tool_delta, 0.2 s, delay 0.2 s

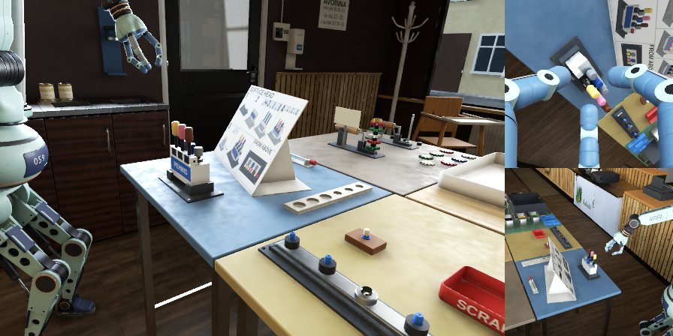R -317 48 1063, 46 89 -2, 80 -42 -43, 38, tips 0 -27 146, 23 14 147, -23 14 146. Base. Camera 378, 1 33 94, 100 -4 0

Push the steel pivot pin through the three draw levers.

R501500500500500500499t500500500i500500500m500500500 B532549451
